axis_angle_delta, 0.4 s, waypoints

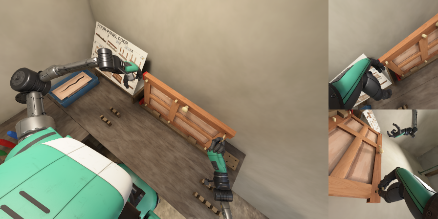R 511 -277 320, 100 2 2, -3 94 34, 2, tips 16 37 124, 24 51 126, 6 56 125, -10 43 56, -22 42 51. L 471 236 380, -2 0 -100, -100 2 2, 60, tips 15 -9 124, 24 -85 125, 6 -84 125, -10 -40 66, -21 -39 60. Base. Camera 139 -117 964, 45 21 -87, 59 -80 12

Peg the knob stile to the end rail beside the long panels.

right position: 0.5 0.0 0.2; rotation: 0.14 -0.50 0.85 2.0; gripper: 0.0; thumb: 0.1 1.5 -0.5; index: -0.2 -0.6 -0.3; middle: 0.0 -1.0 -0.5; ring: 0.0 -0.1 0.0; little: 0.1 -0.1 0.0
left position: 0.0 0.0 0.0; rotation: 0.09 -0.99 -0.08 0.4; gripper: 6.1; thumb: 0.0 0.0 0.0; index: 0.0 0.0 0.0; middle: 0.0 0.0 0.0; ring: 0.0 0.0 0.0; little: 0.0 0.0 0.0
base: 0.0 -0.1 0.0
